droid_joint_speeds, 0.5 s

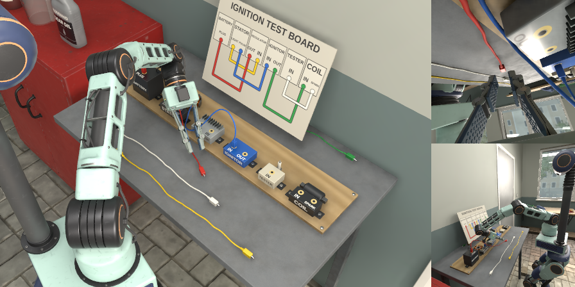R joints -58 64 -22 66 -10 98 -35, 413 240 57, -18 -79 -59, 98 -22 0, 24. Torso joints 342. Base. Camera -77 -603 1123, 38 56 -74, 83 -55 0

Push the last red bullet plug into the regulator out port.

[-0.02, -0.08, -0.06, 0.40, 0.00, -0.33, 0.00, 0.83, -0.001, 0.000, 0.000, 0.000]
